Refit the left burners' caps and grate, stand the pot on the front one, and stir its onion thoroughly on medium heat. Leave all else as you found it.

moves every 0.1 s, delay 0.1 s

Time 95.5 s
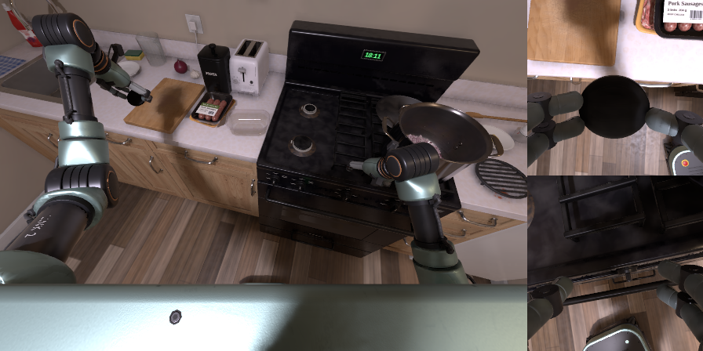C558 R578635337508589545591512460074t500454645i512545647m488545647e592620242 L396600388499591541596512475048t500533632i512467634m488468634e407589297 E500557

B484510453
B487507464
B492505475
B495503486
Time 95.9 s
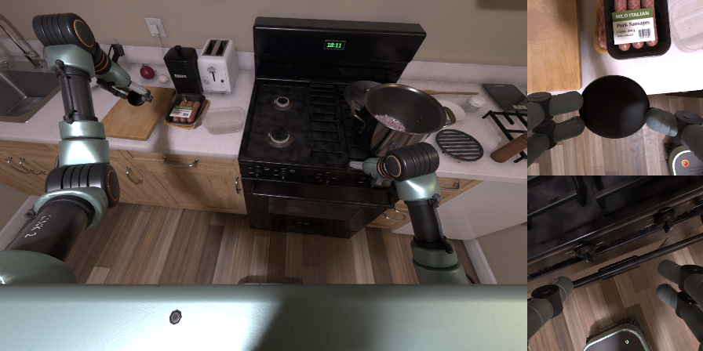C558 R579635337508589545591512460074t500454645i512545647m488545647e592620243 L396600388499591541596512475048t500533632i512467634m488468634e407589298 E500557

B500502492
B506502489
B512504478
B518506465
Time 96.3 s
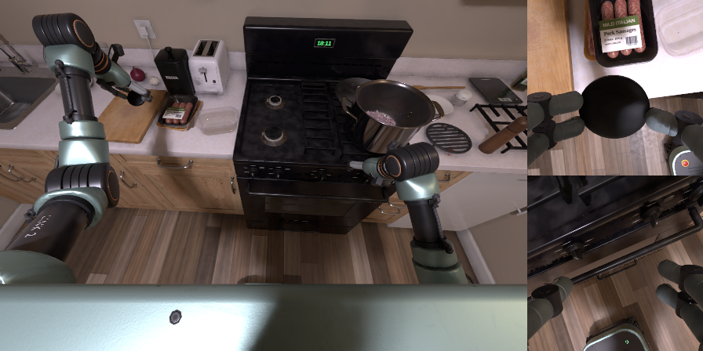C558 R579635337508589545591512460074t500454645i512545647m488545647e592620243 L396600388499591541596512475048t500533632i512467634m488468634e407589298 E500557

B523508454
B529509444
B532510436
B535511429
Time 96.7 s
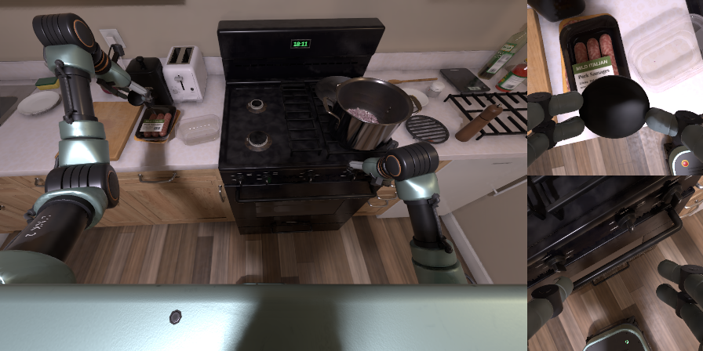C558 R579635337508589545591512460074t500454645i512545647m488545647e592620242 L396600388499591541596512475048t500533632i512467634m488468634e409589302 E500557

B539512422
B540512420
B542512416
B542512416
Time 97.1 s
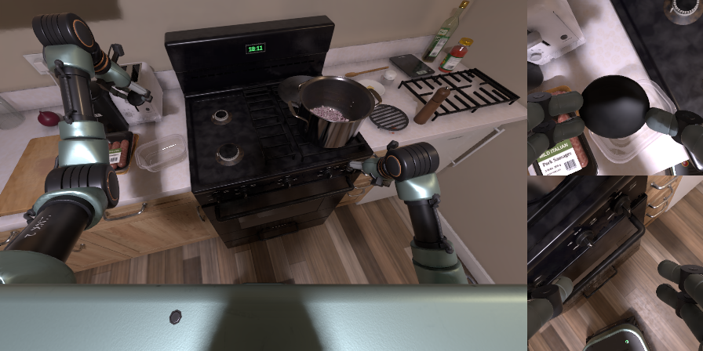C558 R579635337508589545591512460074t500454645i512545647m488545647e592620242 L396600388499591541596512475048t500533632i512467634m488468634e409589302 E500557

B541512419
B539512421
B536511427
B533510434
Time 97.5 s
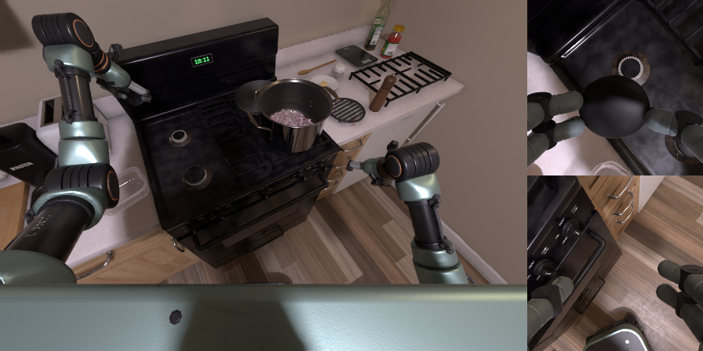C558 R579635336508589545591512460074t500454645i512545647m488545647e592620241 L396600388499592540596512475048t500533632i512467634m488468634e409589300 E500557

B529509442
B523507453
B518506463
B512504475
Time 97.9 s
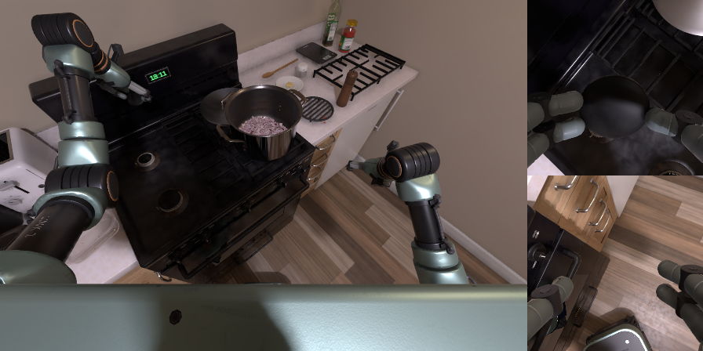C558 R579635336508589545591512460074t500454645i512545647m488545647e592620241 L396600387499592540596512475048t500533632i512467634m488468634e407589296 E500557

B507503487
hold
hold
hold
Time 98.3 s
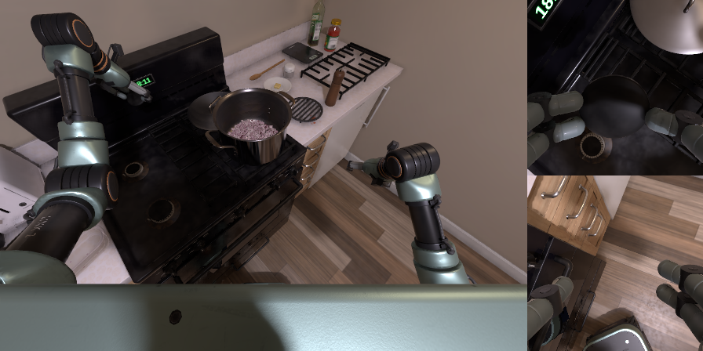C558 R579635336508589545591512460074t500454645i512545647m488545647e592620242 L396600387499591540596512475048t500533632i512467634m488468634e407589297 E500557

hold
hold
L498502498499499500500
L494506495498499500500
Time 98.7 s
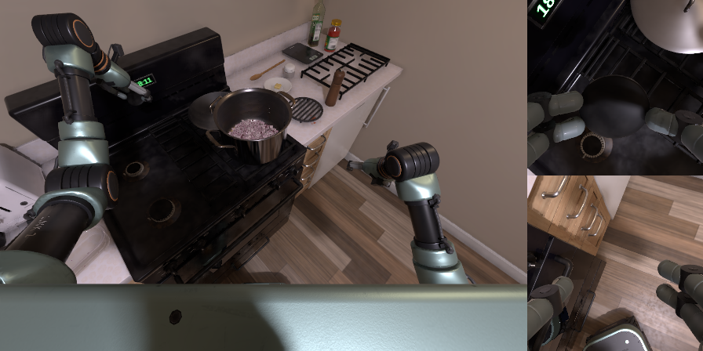C558 R579635337508589545591512460074t500454645i512545647m488545647e592620242 L396600388499591541596512475048t500533632i512467634m488468634e407589297 E500557

L488514491495497500500
L484521488493496499500
L480529484491495499500
L476535481490495499500
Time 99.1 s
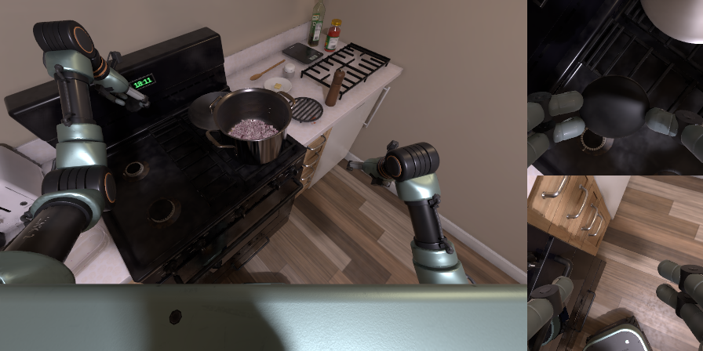C558 R579635337508589545591512460074t500454645i512545647m488545647e592620242 L391607384498594533597510479048t500533632i512467634m488468634e404590295 E500557

L475536480489494499500
L474538478489493498500
L475537476490493498500
L476536475491493499500
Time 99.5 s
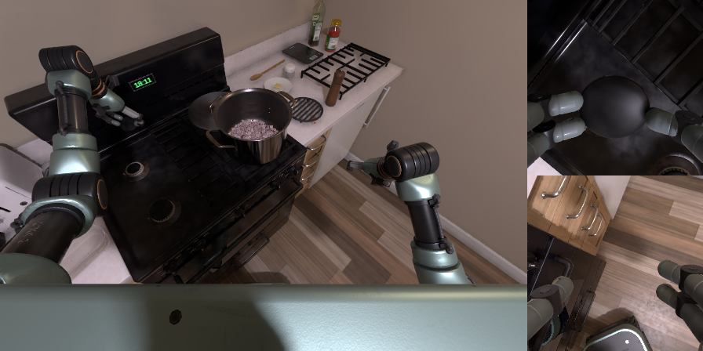C558 R579635337508589545591512460074t500454645i512545647m488545647e592620242 L382621377498598520599505485048t500533632i512467634m488468634e401591292 E500557

L477536474491493499500
L479533475492494498500
L481529477493495498500
L485524481494495499500
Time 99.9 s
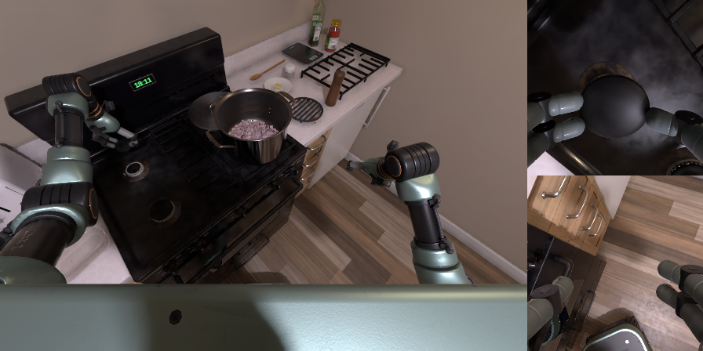C558 R579635337508589545591512460074t500454645i512545647m488545647e592620242 L372637367499600507600502494048t500533632i512467634m488468634e397592288 E500557

L490517485496496500500
L494509490498498500500
L497503495499499500500
L500499498
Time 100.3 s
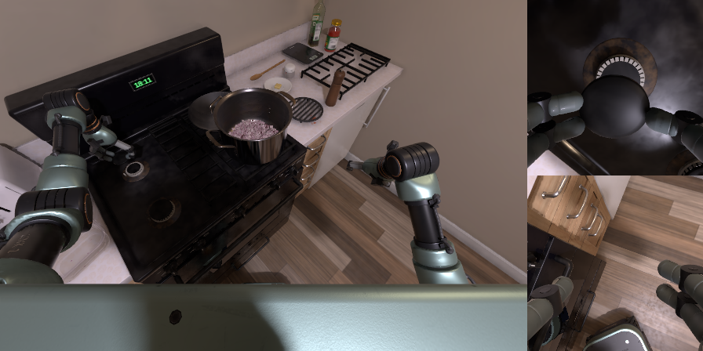C558 R579635337508589545591512460074t500454645i512545647m488545647e592620242 L367645361500600500600500499048t500533632i512467634m488468634e395593286 E500557

hold
hold
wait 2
L502499499
hold
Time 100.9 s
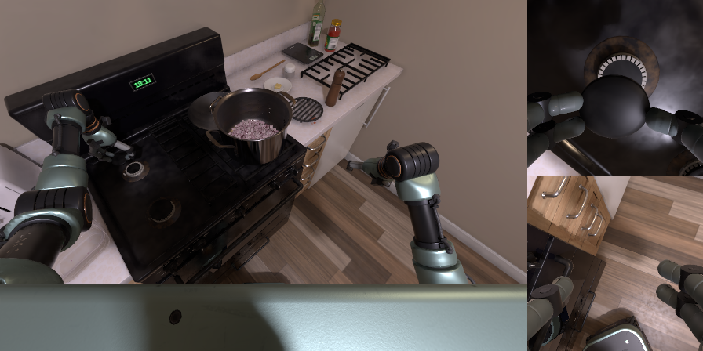C558 R579635337508589545591512460074t500454645i512545647m488545647e592620242 L367645361500600500600500500048t500533632i512467634m488468634e395593286 E500557

Li500518492m500516494
hold
hold
L501501499
L502505499
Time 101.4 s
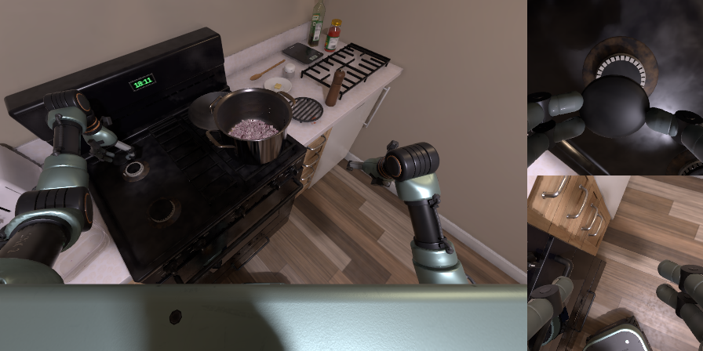C558 R579635337508589545591512460074t500454645i512545647m488545647e592620242 L367645361500600500600500500048t500533632i512467634m488468634e395593286 E500557

L504512500
L505517501
L505520501
L504519501
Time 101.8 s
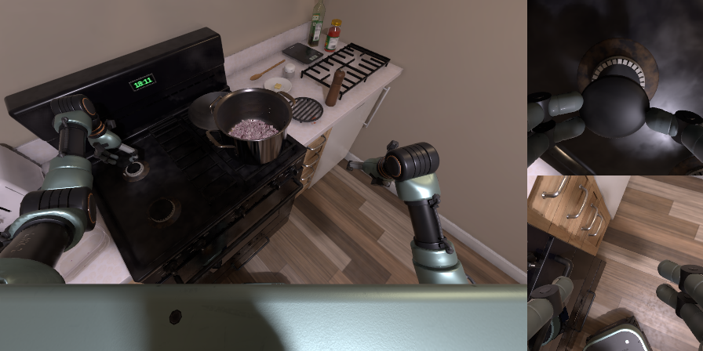C558 R579635337508589545591512460074t500454645i512545647m488545647e592620242 L369651362500600500600500500048t500533632i512467634m488468634e398594287 E500557

L503517500
L501513499
L501509498
L501506499
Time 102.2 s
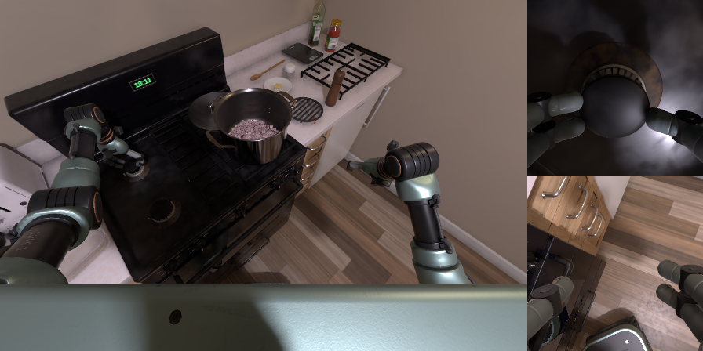C558 R579635337508589545591512460074t500454645i512545647m488545647e592620242 L369659362500600500600500500048t500533632i512467634m488468634e399594288 E500557

L501503498
hold
hold
hold
